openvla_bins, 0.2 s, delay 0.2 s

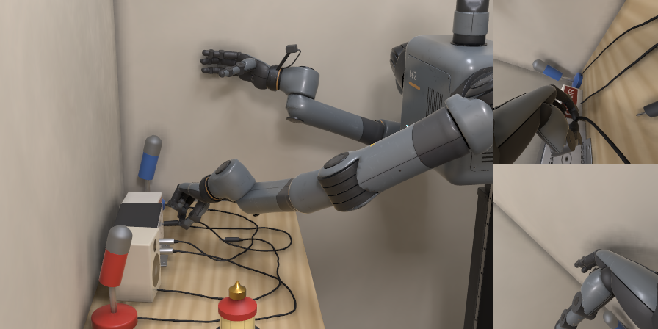R -77 -243 1771, -92 9 -38, -38 -45 81, 96, tips 17 -13 122, 29 106 124, 6 107 125, -18 107 121. L -162 140 1725, -54 80 24, 38 49 -78, 0, tips 16 -37 107, 24 -53 110, 6 -44 69, -13 -41 61. Camera 735, 0 -95 -32

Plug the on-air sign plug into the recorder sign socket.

128 128 128 128 128 128 255 128 128 128 128 128 128 128 128 128 128 128 128 127 128 128 128 128 128 0 128 128 128 128 128 128 128 128 129 128 128 128
